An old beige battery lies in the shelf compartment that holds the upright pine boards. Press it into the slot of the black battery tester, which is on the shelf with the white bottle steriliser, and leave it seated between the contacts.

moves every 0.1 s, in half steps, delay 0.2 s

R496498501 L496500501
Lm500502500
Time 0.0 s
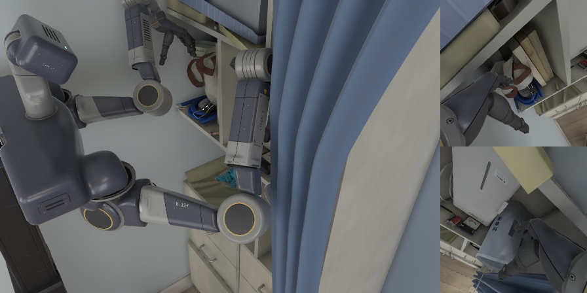C536 R539633449500600500581500558096t515488623i521606624m504606625r487607622l472604602e510638381 L464628549500600500418500442096t515512623i521394624m504394625r487393622l472396602e451631486

Li498500500m500519499r500511501l500502501
Li496500500m500544485r500542494l502524507
Li495500500m502555462r502563467l506554496
Lm502540457r503550448l507561468
Li498500500m502517470l505538455
Lm501504487l501511465
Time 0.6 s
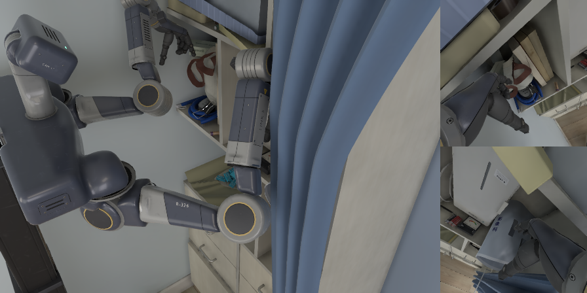C536 R539633449500600500581500558096t515488623i521606624m504606625r487607622l472604602e510638381 L464628549500600500419500442076t515512623i517395624m505448599r488450602l476438605e451631486

Lm500501494l500500486
Lt500499500i500501500m500500495r500499495l500498494
R490498500500500498500 L496504497500504498500t500491501i500509501
R478498499503500496500e496498487 L499510494502510498500t500486501i500512501e500502484
R466500497503500494500e492492474 L500518488504518499500t500485501i500515501r500500499e498498471
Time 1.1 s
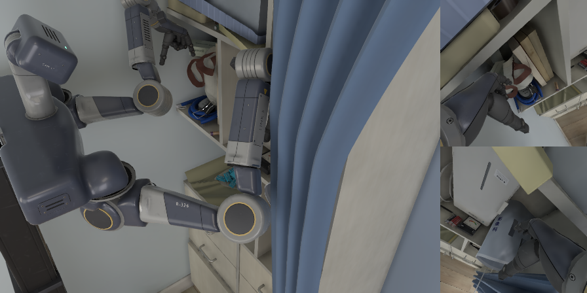C536 R538633450500600500581500558096t515488623i521606624m504606625r487607622l472604602e510638381 L464628549500600500418500443067t515509624i515398625m506456575r490460567l478461560e451631486

R456500495505500493500e492494474 L501524482506524499500t500487500i500514500e499504469
R445500492505500493500e491504476 L503530480508528499500t500487500i500513500e501508470
R438504485507500491500e489504468 L505536482509530497500t500487500i500512500e498508471
R437510474507500491500e477502448 L505536482509530497500t500488500i500512500e498508471
R439514462505500491500e466498430 L505536481509532497500t500490500i500505500e498508475
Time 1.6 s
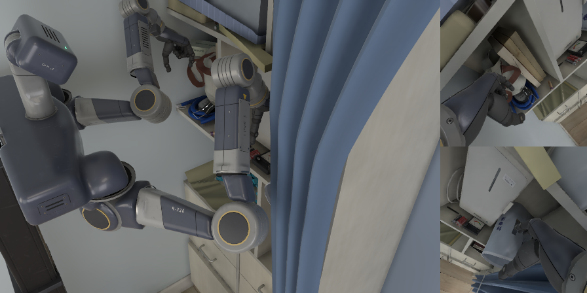C536 R526634447508600505581491558096t515488623i521606624m504606625r487607622l472604602e507638372 L465636545502600506407504464034t515487624i515421625m506456574r490460566l479461560e451632478

R440516455505500493500e453496420 L505536479508532499500t500498500i500505500e501514482
R441518451507500493500e444498417 L503536478508532499500t500498500e498512484
R445522451505500495500e437506420 L503536480509532497500t500498499i500504499e499506480
R451528452503498496500e445524435 L505534481509532497500t501485497i501515497m500500498r500500498l500500498e497504479
R457534451 L505536481507532497500t500496499i500504499m500499500r500500499l500500499e497502481
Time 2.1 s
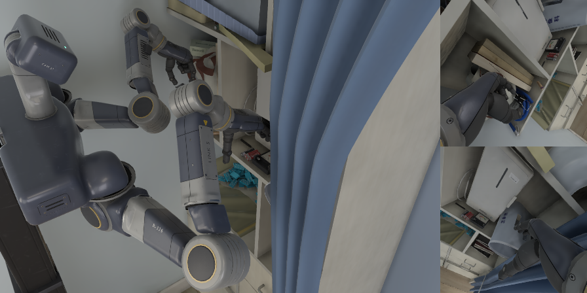C536 R513638437515598510580482557096t515488623i521606624m504606625r487607622l472604602e497637355 L468645540506599512401507491022t515479624i516429625m506457574r490460566l479461560e450634473

R465540452500500502500 L505536481507532497500t501489498i501510498m500500498r500500498l501500498e495498479
R469544451497500504500 L505536482508530499500t499507502i499492502m500500501r500500501l501500501e496504483
R471544449495500505500 L505536481508532499500e496502483
R473542453 L509538483509532497500m500500502e498504490
R474540458497500504500 L512542486509532497500e499506492
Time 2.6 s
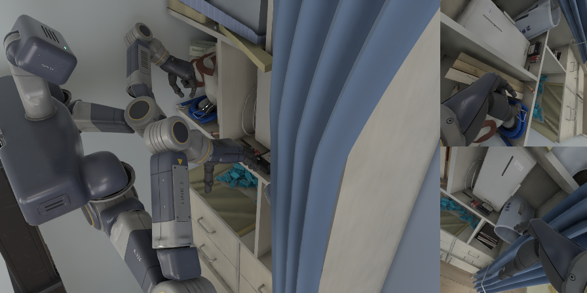C536 R502651421514598510580482557096t515488623i521606624m504606625r487607622l472604602e481653340 L471656534513598517404508525015t515474624i516432625m506456573r490460566l479461559e449635466

R477534462497500504500 L524550491507532497500e499498496
R480528469 L536558499504532499500e500490502
R485522478498500502500 L544562505504530499500e502494512
R488516484 L547562507504530499500e503488519
R491510491498500502500 L542556506504526499500e503492519
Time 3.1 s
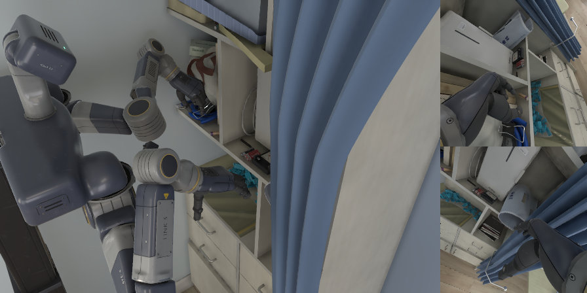C536 R497659412513599509581485557096t515488623i521606624m504606625r487607622l472604602e471666336 L478669531520596518415508551019t515477625i515430626m506456574r490460566l479461560e449635466

L534544503505520497500e506510517
L522530503504514499500e506516515
L512518502502510498500
R496498499 L504510501500506498500
hold
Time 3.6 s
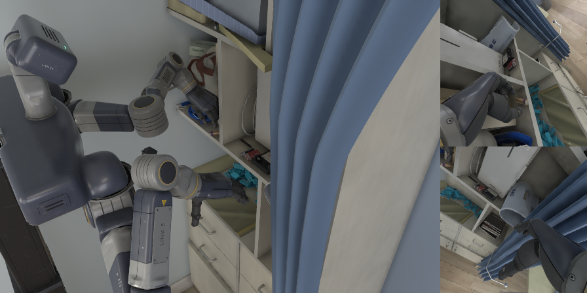C536 R496661410511599508581486558096t515488623i521606624m504606625r487607622l472604602e468669336 L489682533525595517427507568019t515477625i515430626m506456574r490460566l479461560e450636471

L498500502
hold
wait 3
L494498499
R494498501 L492496501
hold
